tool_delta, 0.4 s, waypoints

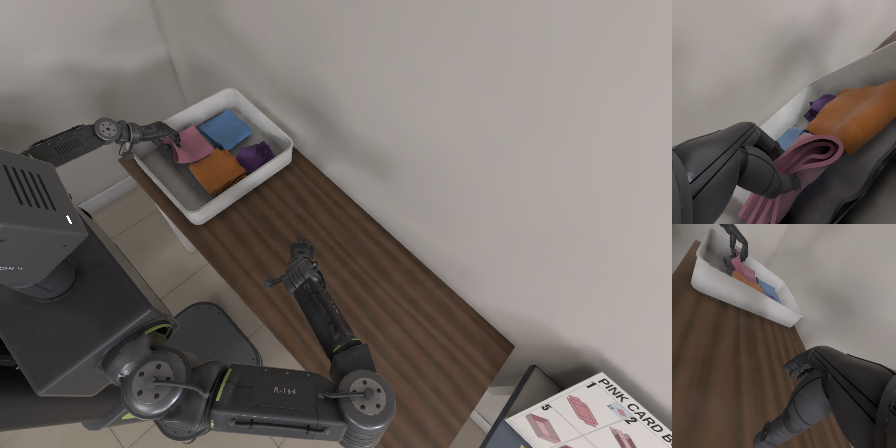R 2 905 339, 0 100 7, -6 -7 100, 78, tips 12 -6 104, 18 85 105, 3 84 105, -10 85 102, -23 84 88. L -415 960 749, 39 91 15, -76 41 -51, 8, tips 13 -26 106, 18 -46 106, 3 -46 106, -11 -40 102, -23 -40 92. Base. Camera 1828, 11 89 45, 99 -13 0

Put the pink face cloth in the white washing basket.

R500500500500501499499t500500500i500499500m500500499r500499500l500500500 L501511507504494497492t502479493i499511496m500505497r500502499l500499500 B500500500
